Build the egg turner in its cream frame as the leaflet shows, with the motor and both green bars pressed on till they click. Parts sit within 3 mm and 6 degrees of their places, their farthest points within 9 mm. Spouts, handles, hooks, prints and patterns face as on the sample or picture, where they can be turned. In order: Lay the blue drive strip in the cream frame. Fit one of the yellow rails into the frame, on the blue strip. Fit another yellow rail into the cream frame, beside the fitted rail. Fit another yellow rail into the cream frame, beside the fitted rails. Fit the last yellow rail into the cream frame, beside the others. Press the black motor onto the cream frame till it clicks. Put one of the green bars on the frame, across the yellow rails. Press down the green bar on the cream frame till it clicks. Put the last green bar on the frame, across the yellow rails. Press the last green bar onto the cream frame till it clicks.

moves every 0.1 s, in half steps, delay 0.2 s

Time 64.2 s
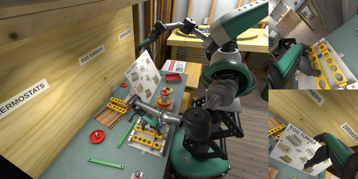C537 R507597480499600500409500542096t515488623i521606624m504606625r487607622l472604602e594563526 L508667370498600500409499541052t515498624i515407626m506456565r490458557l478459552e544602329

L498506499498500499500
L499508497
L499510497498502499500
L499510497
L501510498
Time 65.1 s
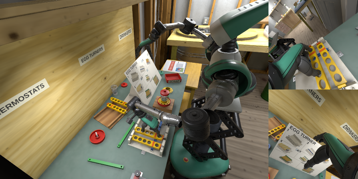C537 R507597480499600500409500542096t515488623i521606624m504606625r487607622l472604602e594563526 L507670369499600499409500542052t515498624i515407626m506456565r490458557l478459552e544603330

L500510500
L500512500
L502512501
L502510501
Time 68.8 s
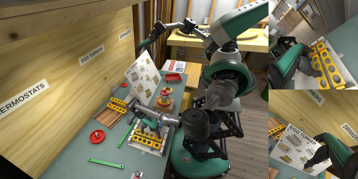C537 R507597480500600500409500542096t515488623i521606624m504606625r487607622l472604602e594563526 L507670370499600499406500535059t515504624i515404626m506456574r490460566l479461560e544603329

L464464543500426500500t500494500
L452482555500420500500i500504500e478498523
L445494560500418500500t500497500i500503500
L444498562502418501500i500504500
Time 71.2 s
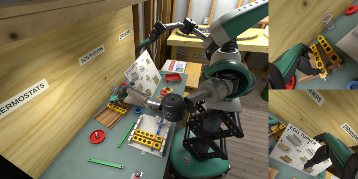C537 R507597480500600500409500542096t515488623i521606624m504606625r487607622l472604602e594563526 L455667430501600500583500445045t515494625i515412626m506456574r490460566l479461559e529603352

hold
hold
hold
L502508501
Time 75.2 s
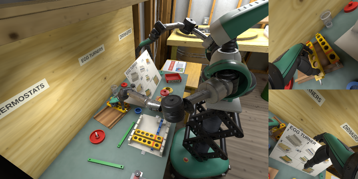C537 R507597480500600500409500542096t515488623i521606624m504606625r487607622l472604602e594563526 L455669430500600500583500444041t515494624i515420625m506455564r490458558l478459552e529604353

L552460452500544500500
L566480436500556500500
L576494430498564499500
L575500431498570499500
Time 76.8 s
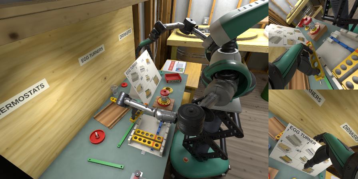C537 R507597480499600500409500542096t515488623i521606624m504606625r487607622l472604602e594563526 L490657397498600501435499424041t515494624i515420625m506455564r490458558l478459552e540601334

L527500475498570499500e488496516
L527500475498570499500e493494510
L527500475497570501500e494496508
L529502476497570501500e499500502
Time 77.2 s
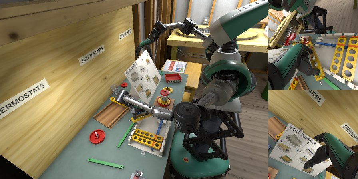C537 R507597480500600500409500542096t515488623i521606624m504606625r487607622l472604602e594563526 L496657392498600502406499465041t515494624i515420625m506455564r490458558l478459552e537601337

L526502477500568500500e500498500
L524512478498560499500e501500498
L519522483498548499500
L514534489498532499500
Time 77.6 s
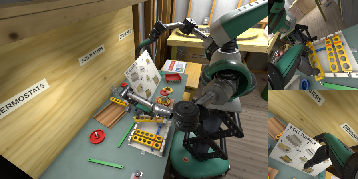C537 R507597480500600500409500542096t515488623i521606624m504606625r487607622l472604602e594563526 L502658387498600502401498515041t515494624i515420625m506455564r490458558l478459552e537600337

L508538493500520500500
L504534497
L501524498
L500512500
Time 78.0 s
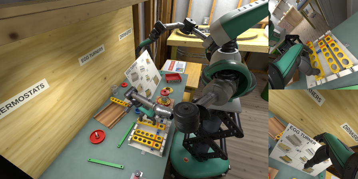C537 R507597480500600500409500542096t515488623i521606624m504606625r487607622l472604602e594563526 L505664384499600502408498540041t515494624i515420625m506455564r490458558l478459552e537602337

hold
hold
hold
hold
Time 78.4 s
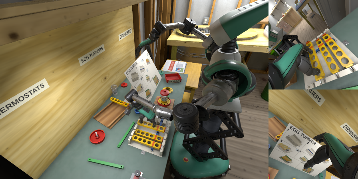C537 R507597480499600500409500542096t515488623i521606624m504606625r487607622l472604602e594563526 L505667384499600502409498541041t515494624i515420625m506455564r490458558l478459552e537603337

hold
hold
L500502500498500499500
L501504498
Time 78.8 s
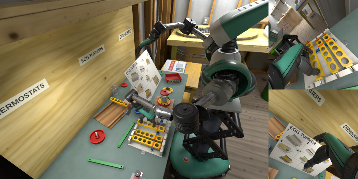C537 R507597480499600500409500542096t515488623i521606624m504606625r487607622l472604602e594563526 L505667384499600502409498541041t515494624i515420625m506455564r490458558l478459552e537603337

L501508498496502500500
L501510498
L500510500497500501500
L500510500
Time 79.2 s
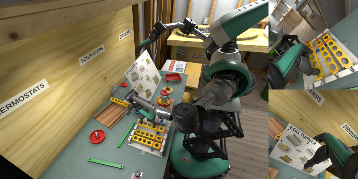C537 R507597480499600500409500542096t515488623i521606624m504606625r487607622l472604602e594563526 L505668383499600501409499541041t515494624i515420625m506455564r490458558l478459552e537603338

L500510500
L502510501
L502510501
L500512500
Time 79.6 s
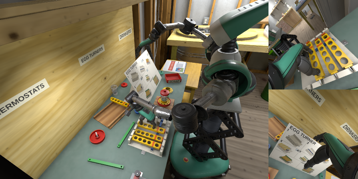C537 R507597480499600500409500542096t515488623i521606624m504606625r487607622l472604602e594563526 L505671383499600499409499541041t515494624i515420625m506455564r490458558l478459552e537604338

L501512498t501492500
L501510498
L500510500
L500510500
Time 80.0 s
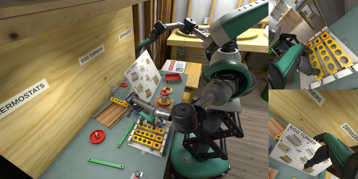C537 R507597480499600500409500542096t515488623i521606624m504606625r487607622l472604602e594563526 L505673383499600499409499541041t515494624i515420625m506455564r490458558l478459552e537605339

L500508500
hold
hold
hold
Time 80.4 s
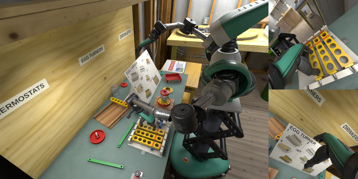C537 R507597480499600500409500542096t515488623i521606624m504606625r487607622l472604602e594563526 L505675383499600499409499541041t515494624i515420625m506455564r490458558l478459552e536605339

hold
hold
L500500500t501495500i500504500
Lt500499500i500501500
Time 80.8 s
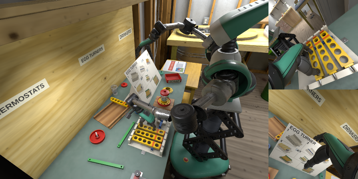C537 R507597480499600500409500542096t515488623i521606624m504606625r487607622l472604602e594563526 L505676383499600499409499541041t515494624i515420625m506455564r490458558l478459552e536605339

Lt500501500i500499500
Lt500502500i500499500
Lt500502500i500498500
Lt500503500i500497500
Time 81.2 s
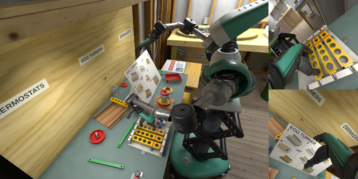C537 R507597480499600500409500542096t515488623i521606624m504606625r487607622l472604602e594563526 L505676383499600499409499541042t515495624i515419625m506455564r490458558l478459552e536605339

hold
Lt501500500i500495500m500501504r500500502l500500502
Lt500498500m500500506l500500503
Lt500497500m500500506r500501506l500501503
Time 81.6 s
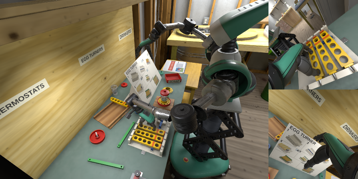C537 R507597480499600500409500542096t515488623i521606624m504606625r487607622l472604602e594563526 L505676383499600499409499541047t515497624i515416625m506455564r490458558l478459552e536605339

Lm500500506l500501502
Lr500501505l501502504
Lr500500502
Lr500500502
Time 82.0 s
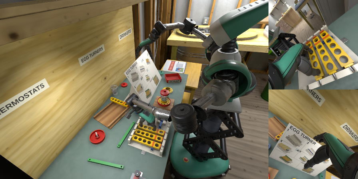C537 R507597480499600500409500542096t515488623i521606624m504606625r487607622l472604602e594563526 L505676383499600499409499541046t515495624i515413625m506456571r490459563l478460555e536605339

Ll500500501
Ll500500501
Lm500500501
hold
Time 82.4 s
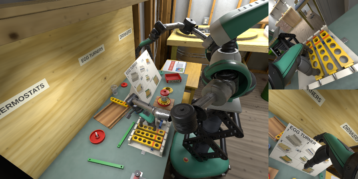C537 R507597480499600500409500542096t515488623i521606624m504606625r487607622l472604602e594563526 L505676383499600499409499541046t515495624i515412625m506456574r490460566l479461559e536605339

hold
hold
hold
hold
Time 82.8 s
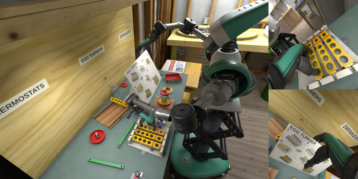C537 R507597480499600500409500542096t515488623i521606624m504606625r487607622l472604602e594563526 L505676383499600499409499541046t515495624i515412625m506456574r490460566l478461559e536605339

hold
hold
hold
hold
